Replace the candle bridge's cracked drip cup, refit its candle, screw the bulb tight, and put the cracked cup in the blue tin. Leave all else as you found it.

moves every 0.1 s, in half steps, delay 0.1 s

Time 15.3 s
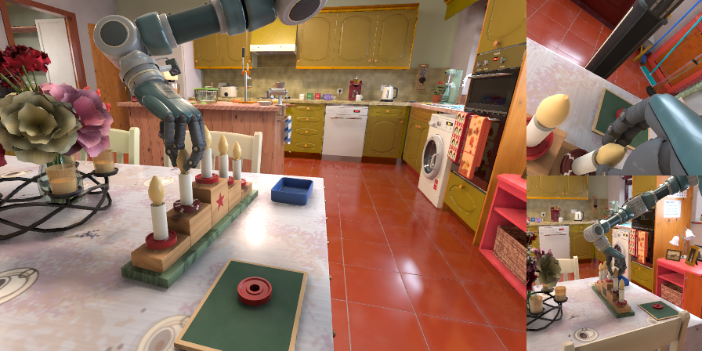C517 R465535372500600498593499463017t516530624i524563626m507561626r490543556l478542551e514457391

hold
hold
Rt499508498i499496499m500495498
R504502496500502500500t500501500i500500501m500499500
Rt500499500i500501500m500501500
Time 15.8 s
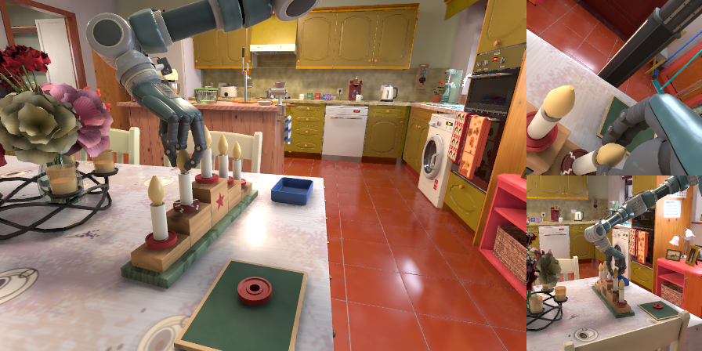C517 R465535372501600499595499470018t516530624i524563626m507562626r490543556l478542551e512456390

R504502498500506500500t500499500i500501500m500502500
R504502498502528500500t500498500i500502499m500502500
R504502500502554498500t500498500i500503500m500503500
R504500500500580498500t499494499i500507499m500508499r500500503l501498502
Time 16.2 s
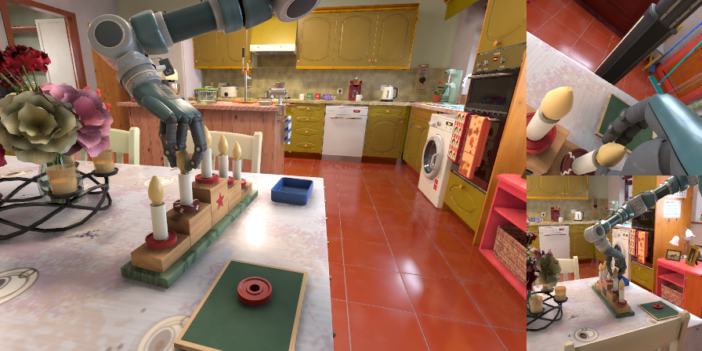C517 R465535372500600499594499467021t516528625i524565626m507564626r490543556l478542551e513457391

R504498500500598500500t499495500i500505500m500507499r500499504l500499503
R504498500500606500500t499497500r500498507l500498506
R502498500500608500500m500501500e579516571
R502498498500610500500t500501500r500500504l500500503
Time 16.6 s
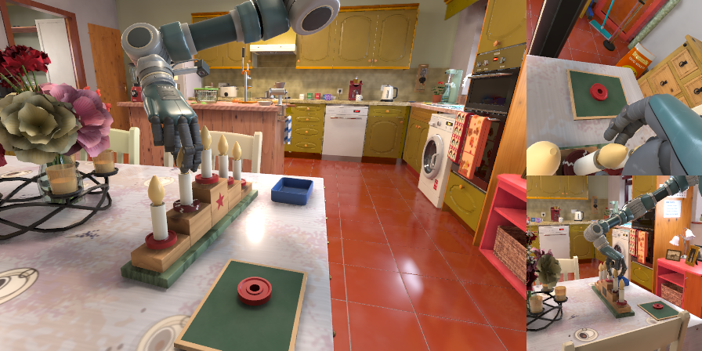C517 R465535372501600500552499415034t515522624i524571626m507571625r490541560l478540555e524461401

R502496496500610500500i500499500r500500502l501500502
R502496498500610502500r500500502
R502498498500608502500e582494552
R502498496498598502500r500500501l500500501
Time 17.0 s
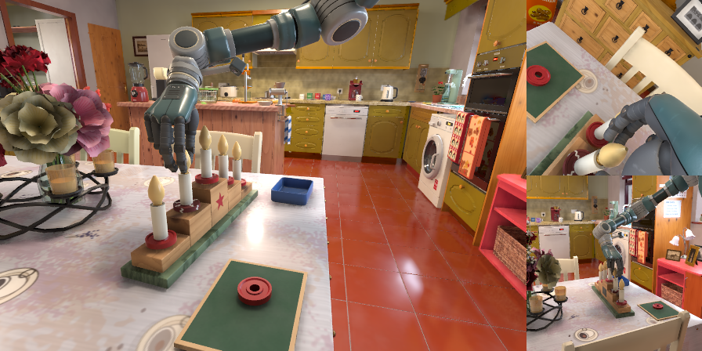C517 R465535373502600500488500401033t515523624i524571626m507571625r490541564l479539558e542463414

R502498496498586502500e552498524
R502498496500578500500
R502500496500576500500
R502498494500576500500
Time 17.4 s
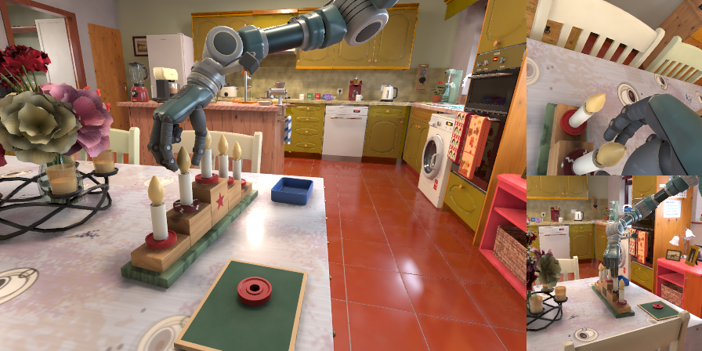C517 R465535373501600500425501434033t515523624i524570626m507571625r490541566l479539559e553462420

R504498496500580500500e538548473
R502498498500590500500
R502500500500602500500
R500500500502608500500
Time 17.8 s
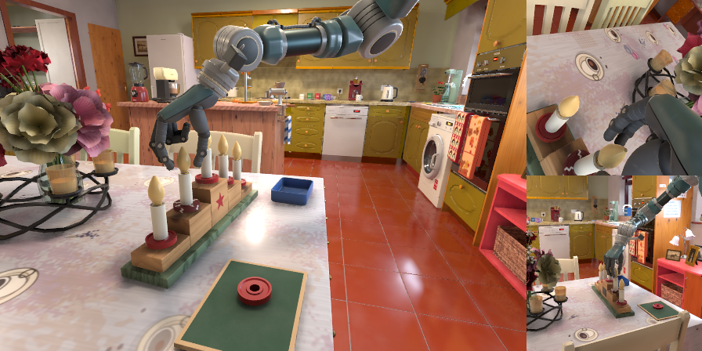C517 R466535372502600499401501485033t515523624i524570626m507571625r490541566l479539559e560470415

R502500500502610500500
R502502498502610500500e477566399
R504502498502612498500
R502500498502610498500
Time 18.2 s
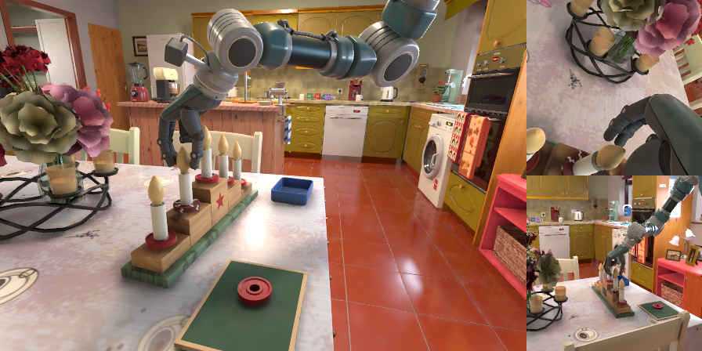C517 R465535372500600499418501557033t515523624i524570626m507571625r490541566l479539559e560486397

R504500498500610498500e438526392
R504500496500610498500
R504500496500606496500
R504500494500590496500
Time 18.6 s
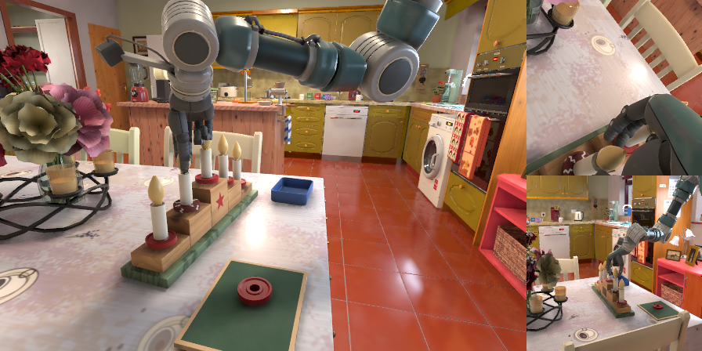C517 R465535373499600499481501598033t515523624i524570626m507571625r490541566l479539559e549492376

R504500494502566496500
R504500496502534498500
hold
R504498498500502500500
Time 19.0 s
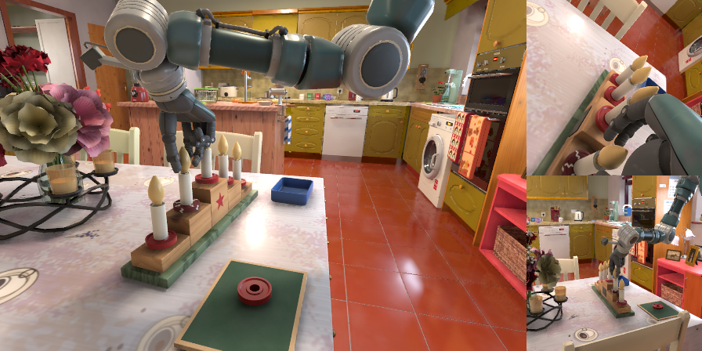C517 R465535372500600500529500596033t515523624i524570626m507571625r490541566l479539559e539490364

R502498496
hold
Rt500504500i500495500m500496500
R502498498500498500500t500505500i500494500m500495500
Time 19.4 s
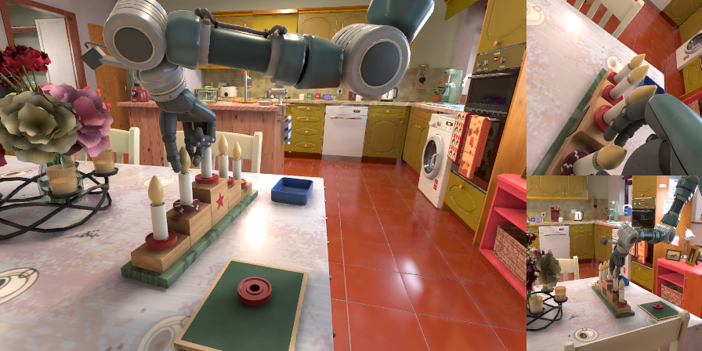C517 R465535372500600499530500595033t515523624i524570626m507571625r490541566l479539559e539490363

R502498498t500505500i500493500m500494500
R502498496500496500500t500504500i500493500m500494500
Rt500499500i500493500m500494500
Ri499498500m500494500
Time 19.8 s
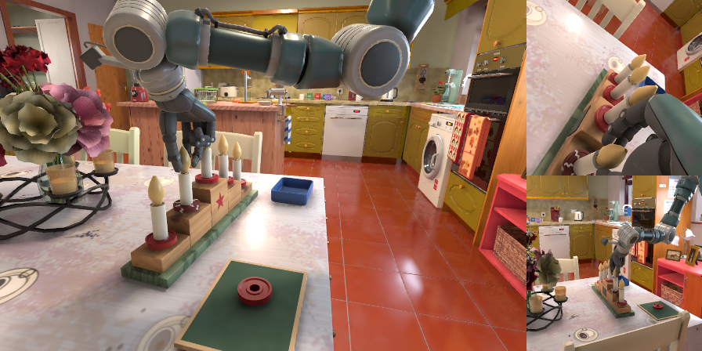C517 R465535372501600499529500596021t515527625i524563626m507564626r490541566l479539559e539490363

R502496496500490500500t500503499i499496498m499499499e501498514
R500496496500468500500t500510498i499494498m499497498r500500499l500500499
R500498496500442500500t501514497i499491497m499495497r500500497l501500497
R502498498500416502500m500494497
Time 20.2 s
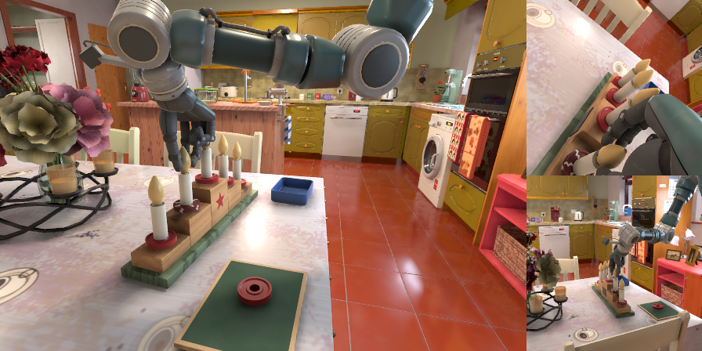C517 R465535372501600499519500598019t515528624i524562626m506562625r490541565l478539559e541491366

R502496498500398502500t501509498m500495498r500500497l501501497
R500496498500392502500r500500497e562488606
R500496498500392502500t501511497m500495498l500500498
R500496496500392502500t501512497m500494498r500500497l500500498
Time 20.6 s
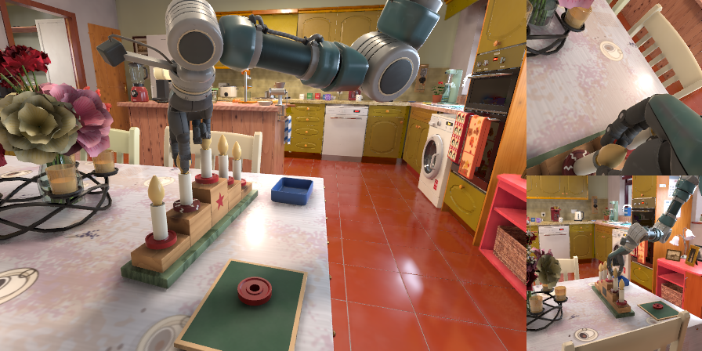C517 R465535372501600500455501589018t515529624i525561626m506562625r490541561l479540556e553491383

R500496496500392502500t501514496i498491497l500500498e538448608
R500496496500390502500i498490497m500494497r499501497l500501498
R500496496498392500500l500501498
R502496494498394500500
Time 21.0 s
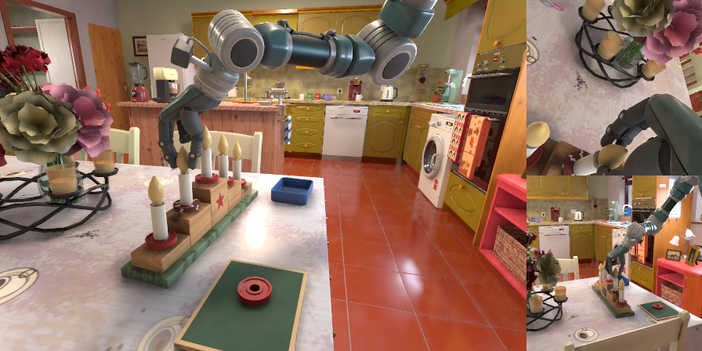C517 R465535372501600500405501532017t515529624i524561626m506562625r490541558l479540553e561481404

R502496494498398502500r500501499l500501499
R502496496498408502500
R500496498498418502500e457432539
R500496498500424500500m500494498r500501499l500500499
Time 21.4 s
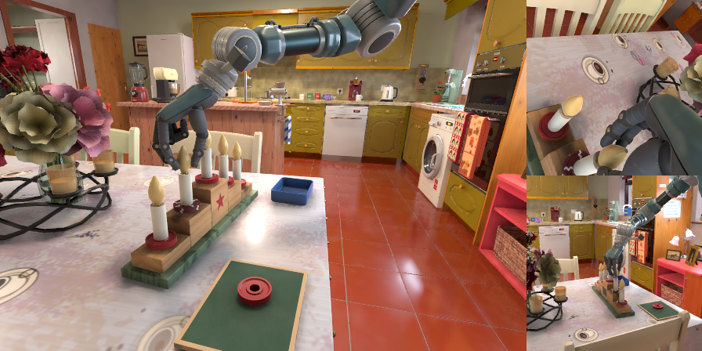C517 R465535372501600500407501463017t514529624i525560626m506562625r490542557l478542552e557466418

R500496498500426500500
R500498498500426500500
R502498498498420502500
R502498498498406500500
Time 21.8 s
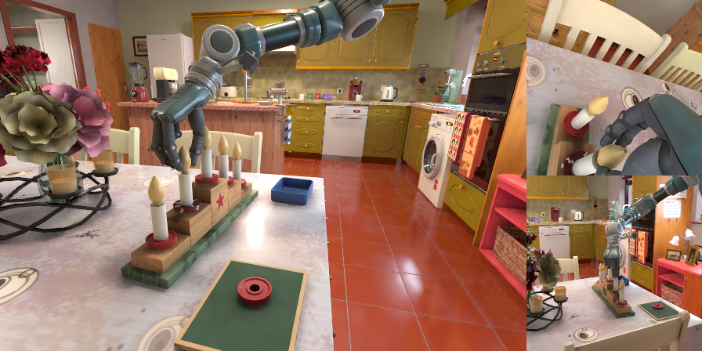C517 R465535372501600500438501421017t516528624i525561626m507561625r490543556l478542551e549459420

R502498496498396500500
R502498496500390500500
R502498496500388500500
R502498496500388500500
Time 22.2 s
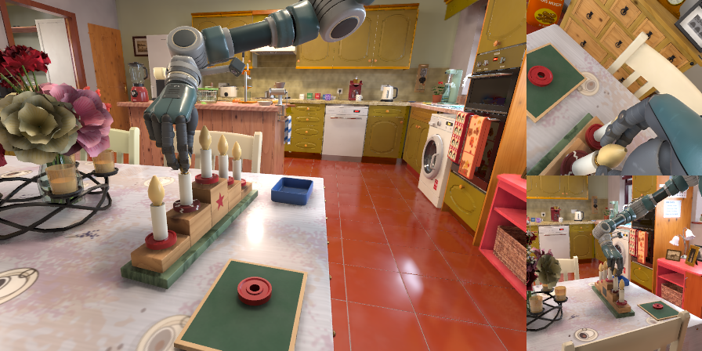C517 R465535372500600499502499400017t516529624i525561626m507561625r490543556l478542551e536461412

R502498496502390500500e408478424
R504500496502390500500
R504498496502396500500
R504498496502412498500e450482441
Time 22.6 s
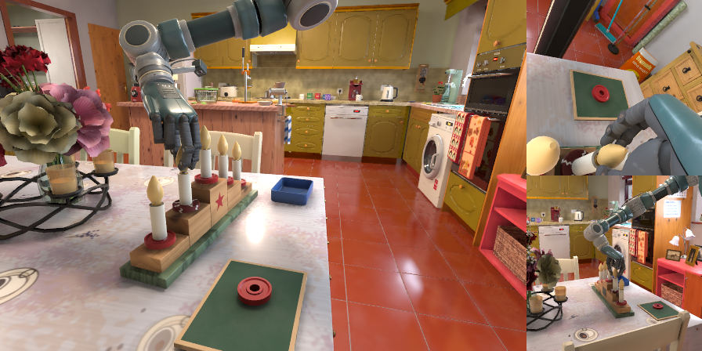C517 R465535372499600499571500430017t516529624i525561626m507561625r490543556l478542551e519457398

R504498496502434498500
R504498494502464498500
hold
hold
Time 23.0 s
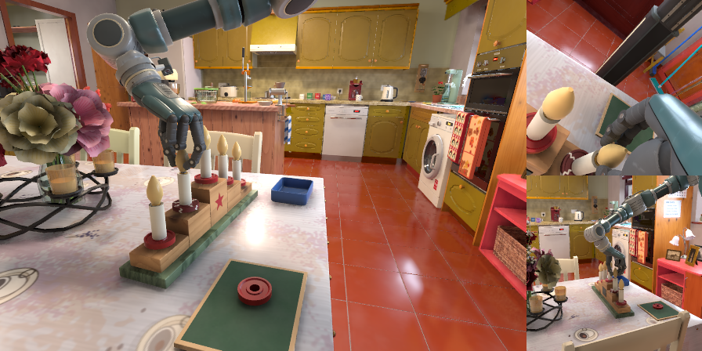C517 R465535372500600499595499470017t516529624i525561626m507561625r490543556l478542551e512455391

R504500496t500512497i498491497m500496498
R502500496500502500500t500505499i499496499m500498499
Rt500499500i500501500m500501500
R502500496500508500500i500501500m500501500
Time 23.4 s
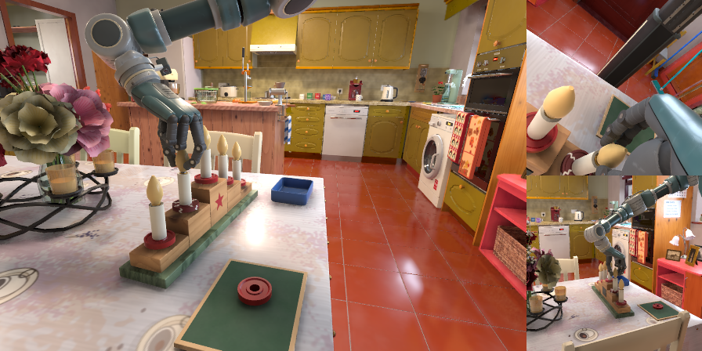C517 R465535372501600499595499470018t516528624i525561626m507562625r490543556l478542551e512455390

R502500496502528500500t500498500i500501500m500501500
R500500498502554500500t500498500i500502500m500502500
R502498498500580500500t500495500i499504499m500505500
R504498500500600500500i499509499m500507500r500497503l500499501
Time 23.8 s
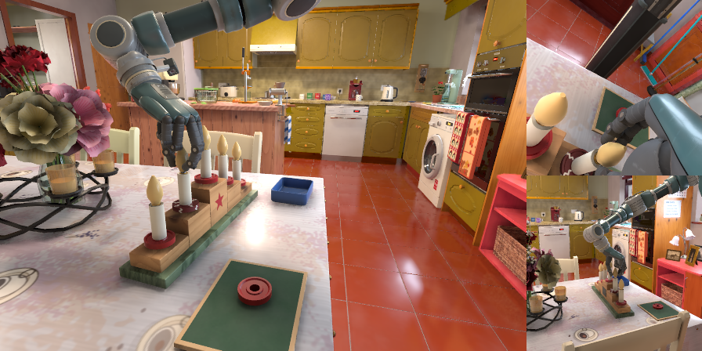C517 R464535372501600500588499452022t516526624i525564626m507564625r490543556l478542551e513456392

R504498500500608500500t499498500i499507499r500498506l501498505e567514571
R504498500498610500500i499503500r500499505l501499504
R502498498498610500500r500500503l501499506
R502498498500612500500r500500502
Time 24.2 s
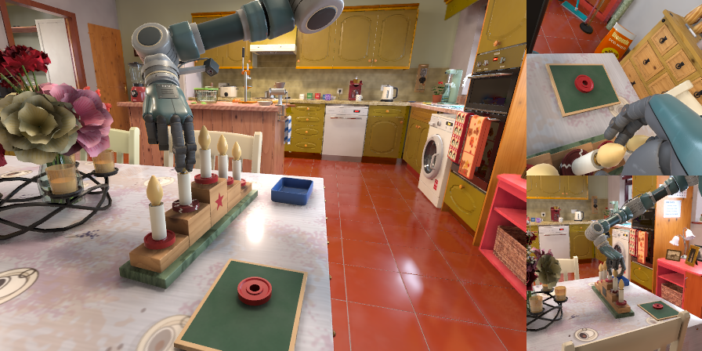C517 R464535372501600500534500406033t515523624i524572625m507570625r490541561l478540554e527459406

R502498498500610500500i500499500r500500502l500499504e585496562
R504498498500606500500r500500502l500500502
R502498498500596500500r500500502
R504498496498586502500r500500502e550498525
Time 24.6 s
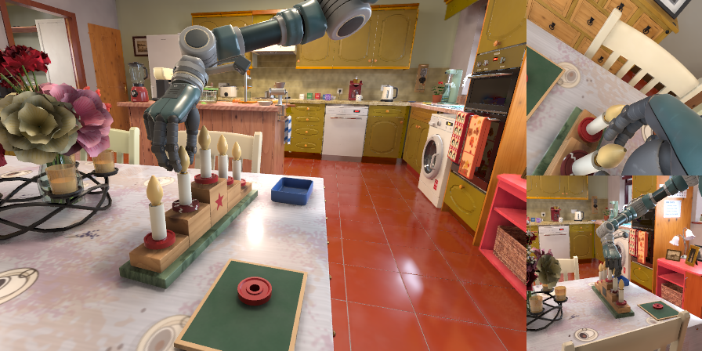C517 R464535372501600500468501405033t515523624i524571626m507570625r490541563l479539559e544459418

R504500496498580502500r500500502e553524506
R504500494498580500500e559556484
R502498496500582500500e561582460
R502498500502588500500e554586442
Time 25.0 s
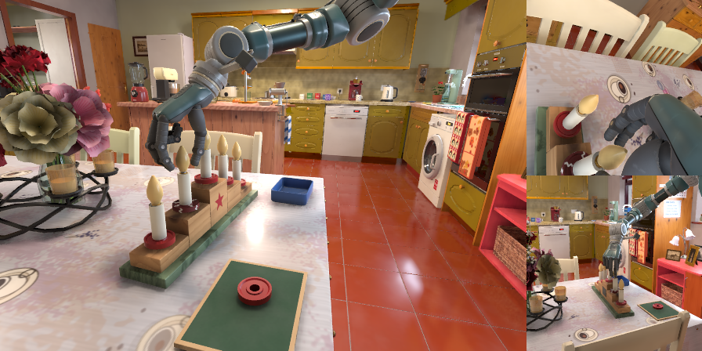C517 R465535372501600499419500441032t515523624i524571626m507570625r490540566l479539559e555463420

R502500502502600500500
R502500500500608500500
R502502500500612498500
R502502500502612498500
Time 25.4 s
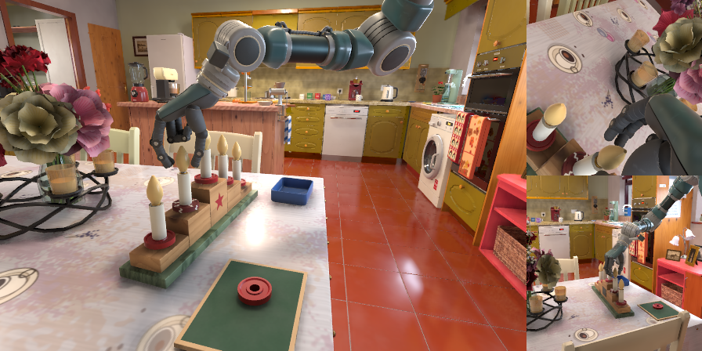C517 R465535372500600499401501510032t515523624i524571626m507570625r490540566l479539560e563480406

R504502498502614498500
R504500496502606498500e454540393
R504500496502588498500
R504500496502560498500
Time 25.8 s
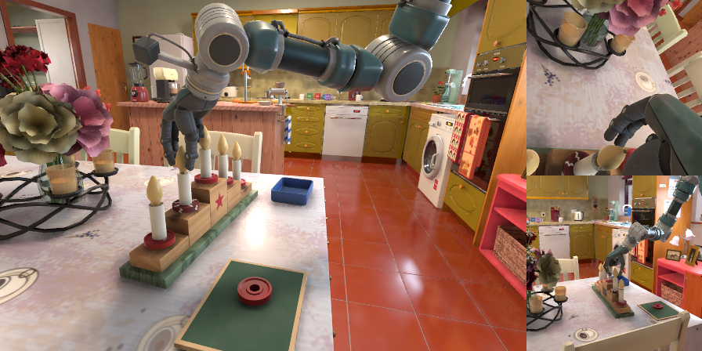C517 R465535372500600498436501577032t515523624i524571626m507570625r490540566l479539560e559492383

R504500496502530498500
hold
R502500498500502498500
R502500496
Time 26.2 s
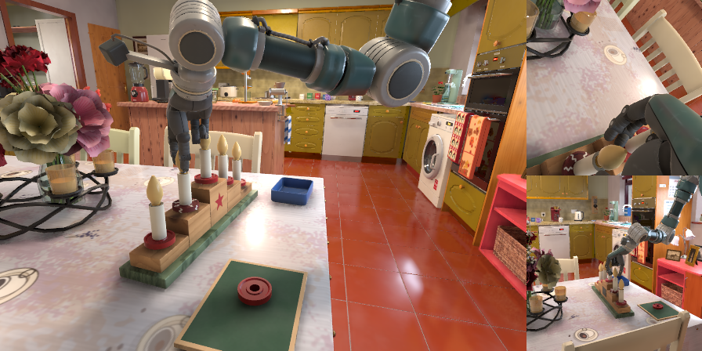C517 R465535372500600500460500591032t515523624i524571626m507570625r490540566l479539560e554494376

hold
hold
R502498496500498500500t500502500i500497500m500498500
R502496498t500505500i500494500m500495500
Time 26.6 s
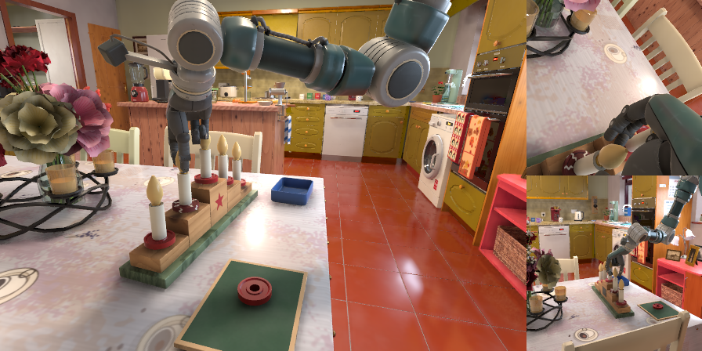C517 R465535372501600499460501592032t515523624i524570626m507570625r490540566l479539560e554494375

R502496498500498500500m500495500
R502498498500498500500t500504500i500494500m500495500
R502498498502496500500t500504500i500494500m500495500
R502498498502492500500t500499500i500494500m500495500
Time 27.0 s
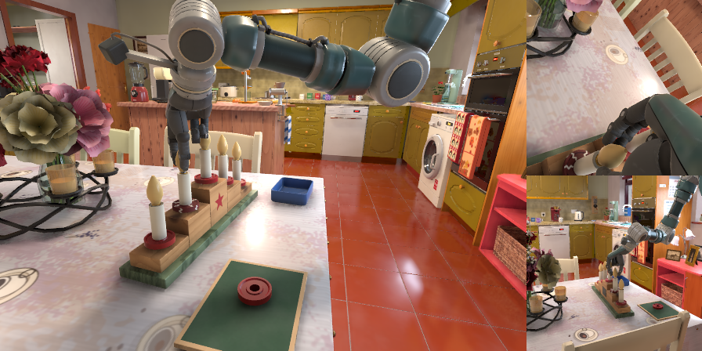C517 R465535372501600499458501591021t515528624i524564626m507564625r490540566l479539560e554494376

R502498498500472500500i500499500m500494500
R502498498500448500500t500506499i499497499m499498499
R504498496500420502500t501513497i499495498m499497498r500500497l500500498e540476585
R502498496500400502500i499494498l501500497
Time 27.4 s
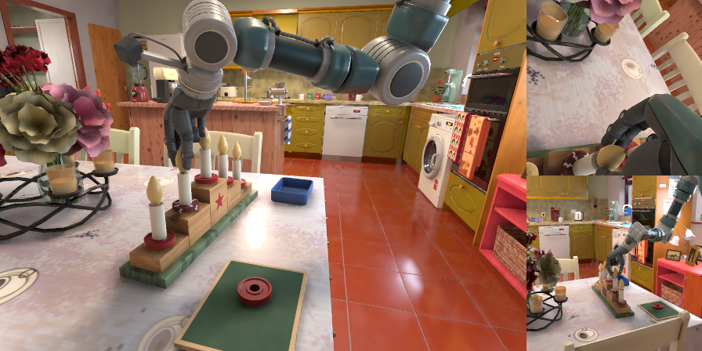C517 R465534372501600500437501577019t516528625i524562626m506562626r490540566l479539559e557493381

R502498498498390502500t500512497i499493498m500496498r500500497
R500498496498388502500t500512496i499492497m500494497r500500497l501501498
R500496496500388502500t500514496i499491497r500500497l500500498
R500496494500390500500r500500497l500500498
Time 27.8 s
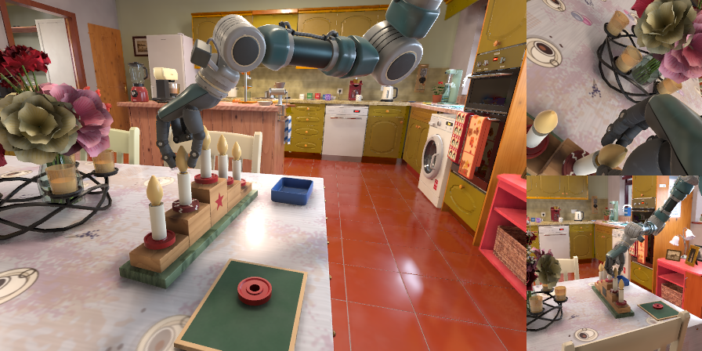C517 R465535372501600500402501522018t515529624i524562626m506562625r490540562l479540556e564483402

R502496496498402500500r500500497l500500498
R502496496498412500500l500501498
R502498496498418502500r500501497l500501498e454444533
R502498498498418502500
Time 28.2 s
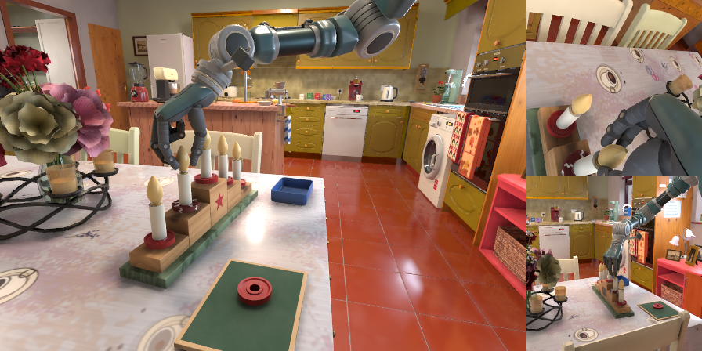C517 R465535372502600500415501447017t514529624i524561625m506562625r490540559l479540553e558468417

R502496498498418500500t502514496l500501498
R500498496500410500500r499501499
R502498496500400500500
R502498496498392500500
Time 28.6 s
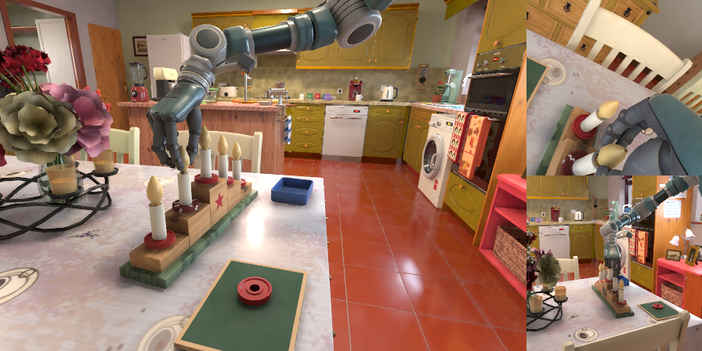C517 R465535372501600500452501412017t515529624i525561625m506562625r490541557l478541551e548463417

R502498494498388500500r500502499
R502498494500388500500
R504498494500388500500
R504498494502388500500e409470426
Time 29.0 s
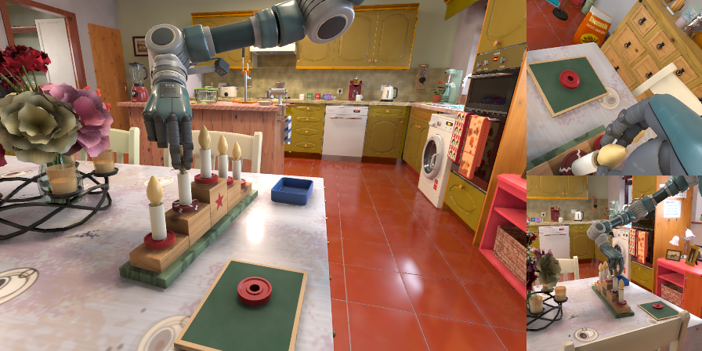C517 R465535372500600499535499406017t516529624i525561625m506562625r490543556l478542551e531463406

R504500494502388500500
R502498496502398500500
R504498494502416500500
R504494494502444500500
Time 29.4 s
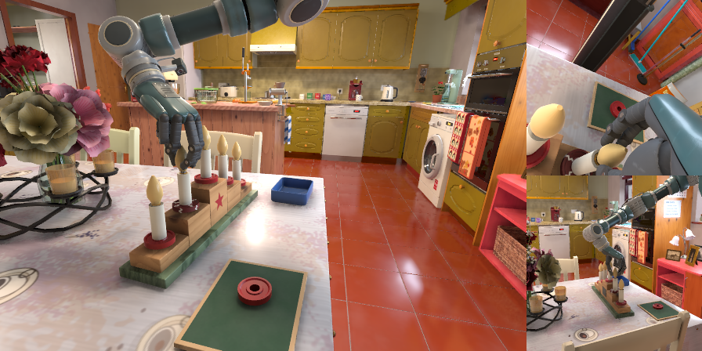C517 R465534372500600499585499447017t516529624i525562626m506562625r490543556l478542551e515458393

R504488496
R502486496500492500500
hold
hold
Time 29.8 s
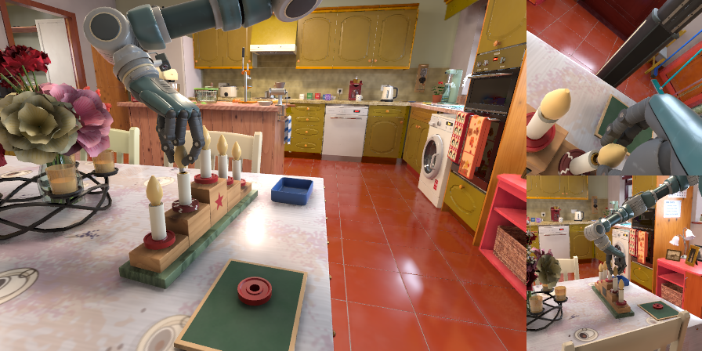C517 R464533372500600499596500470017t515529624i525562626m506562625r490543556l478542551e513456391

hold
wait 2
R506500498
hold
hold
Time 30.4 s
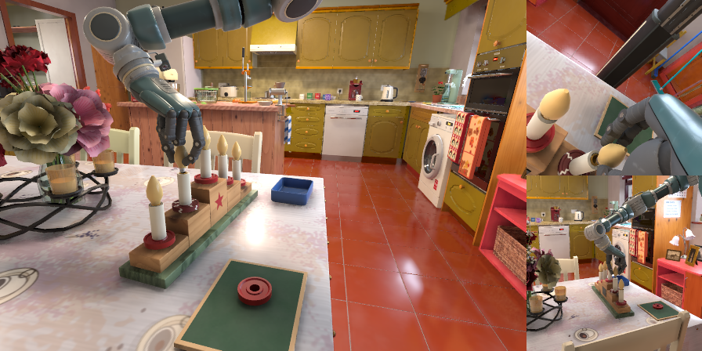C517 R465533372500600499596499471017t515529624i525562626m506562625r490543556l478542551e513456391

Ri497491497
hold
hold
hold
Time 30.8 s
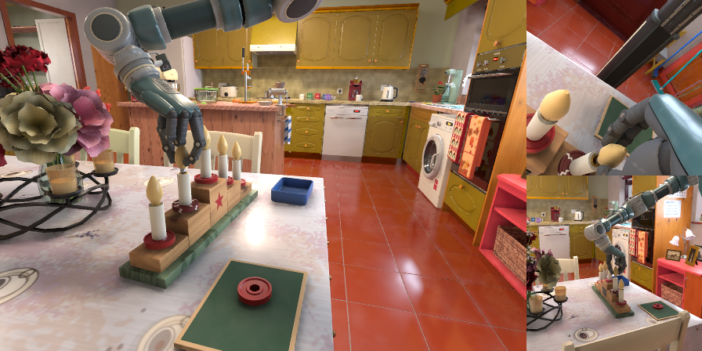C517 R465533372500600499596499470017t515529624i524562626m506562625r490543556l478542551e513456391

R504496498
R504488496500502500500
R508480495500506500500
R514478495502528500500
R524488494500560498500e535506548
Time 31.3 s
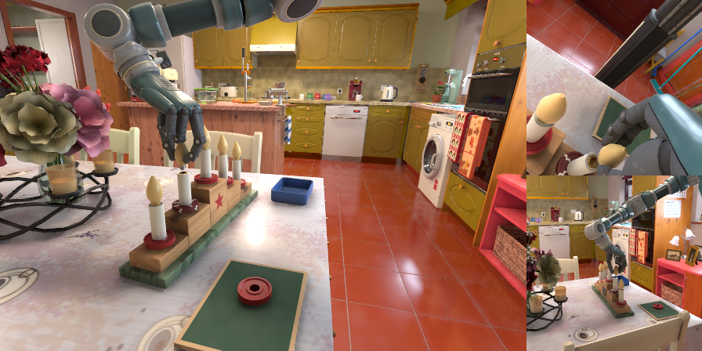C517 R465531371500600499595499469017t515529624i523562626m506562625r490543556l478542551e514456392

R531496490500588498500e561514566
R537500489500606500500e586522580
R541506487500614500500t500514496e608524583
R543516485498618500500e618520578
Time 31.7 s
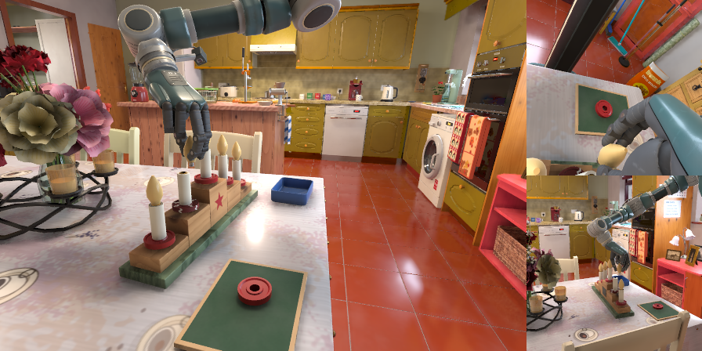C517 R470530370501600500565499424017t515529624i523562626m506562625r490543556l478542551e526459405

R543538483498618500500e619518564
R541562483498618500500e614518548
R539576485500612500500
R537578485500602500500e589524514
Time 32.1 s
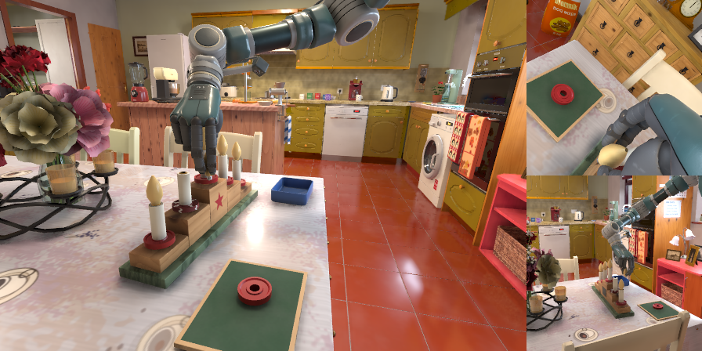C517 R479537367501600500489500401017t514529624i523562625m506562625r490543556l478542551e549463418

R533572486500594502500e591546487
R531568488498590502500e594564467
R529566488500586502500e598580441
R523566490500566502500e579574432
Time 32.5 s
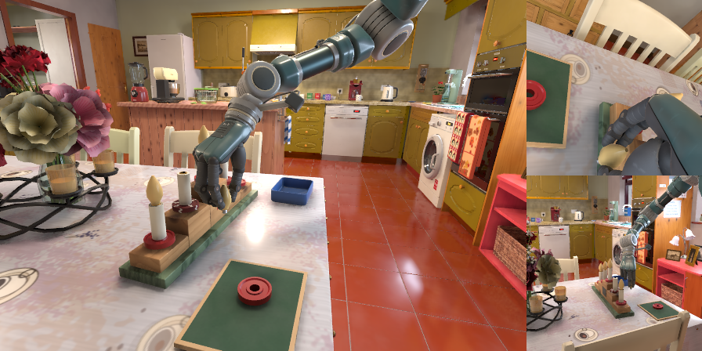C517 R486552365502600499429501430017t514529624i523562625m506562625r490543556l478542551e567471417

R516568493502536502500e542550445
R506562498e508526469
R502548500e495514482
R502534500
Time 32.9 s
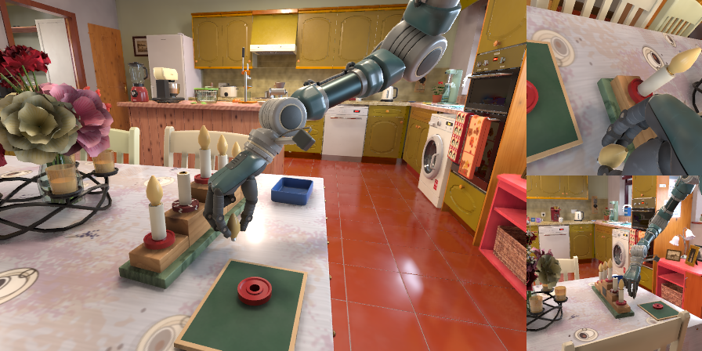C517 R489565363501600499411501455017t514530624i523562625m506562625r490543556l478542551e577482406

R502524498
R502516496
R502508496
R504508498500500500500
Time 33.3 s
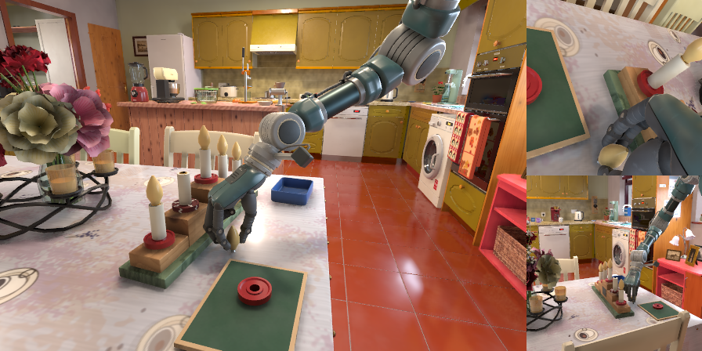C517 R489570364501600499411500454017t514529624i523561625m506562625r490543556l478542551e575483404

hold
hold
Rt501507499i499495499m500497500
Rt499500500i500499500m500499500
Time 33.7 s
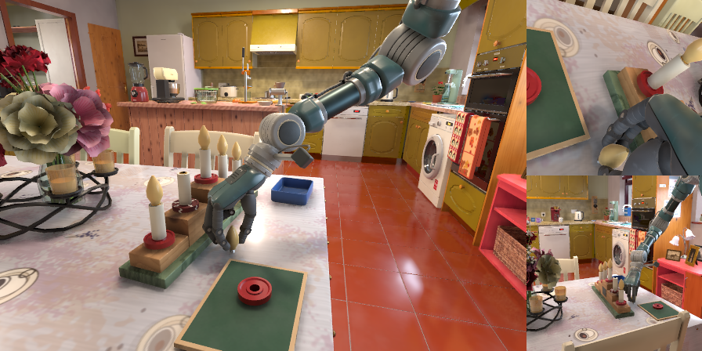C517 R488570364500600499411500454017t514529624i523561625m506562625r490543556l478542551e575483404

R506506498500502498500t500499500i500501500m500501500
Rt500499500i500502500m500502500
R502500498500502500500t500498500i500503500m500503500
R502498498t500497500i500503500m500503500
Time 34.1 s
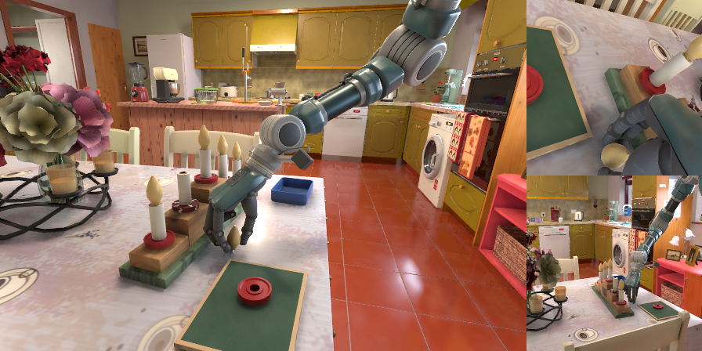C517 R489571364501600499411500455021t514528624i523563626m506563625r490543556l478542551e576484403

R502488498t501495500i500508500m500507500r500499502l500499501
R502476498500498500500r500498506l501498505
R502458498r500498504l500499504
R502442498500498500500t501499500r500498506l500499503
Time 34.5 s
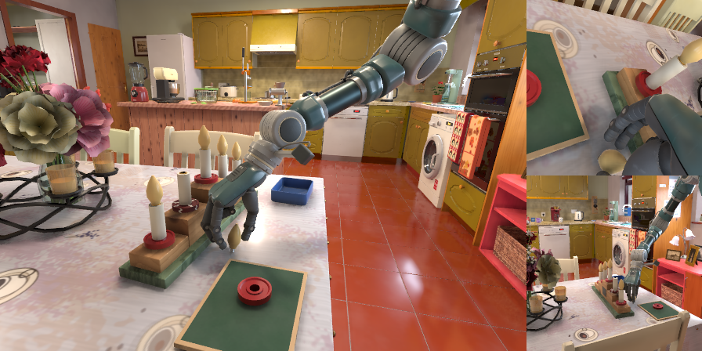C517 R489568364501600499411500455033t514523624i524571626m506570625r490542560l478540554e576483404

R500422500r500499505l500500502
R494410500500502500500
R478402506500520500500r500500502l501500502
R463402511500540500500r500500501
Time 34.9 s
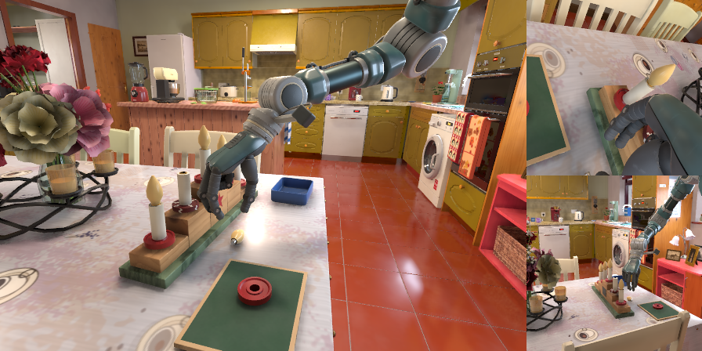C517 R488552364501600499410500456034t515522624i524571626m506571625r490540565l478540557e578479409

R447406516500558500500r500500501l500500502
R437418521502566500500
R427448523502572498500
R425480523500572498500
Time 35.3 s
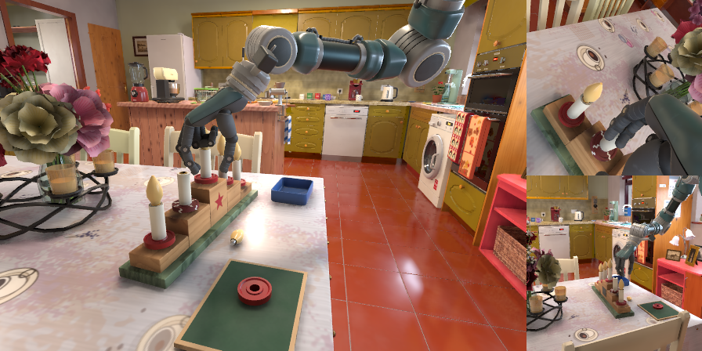C517 R478536367500600499401500489034t515522624i524571626m506571625r490540566l478540559e578484403

R441504518500556500500l501499501
R463512511502536500500
R484508503502518500500
hold
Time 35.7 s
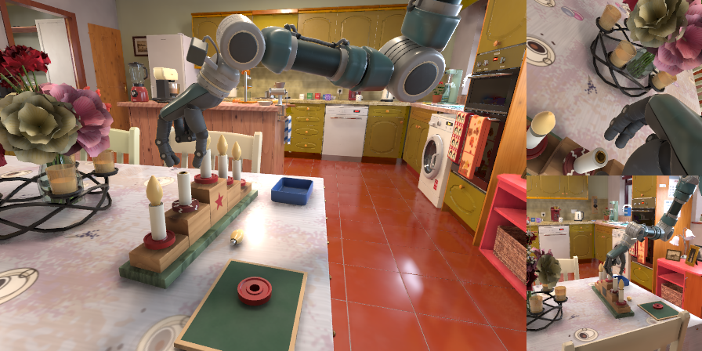C517 R465535372501600499405501530034t515522624i524571626m506571625r490540566l479539560e568491389

R502500498
hold
hold
hold
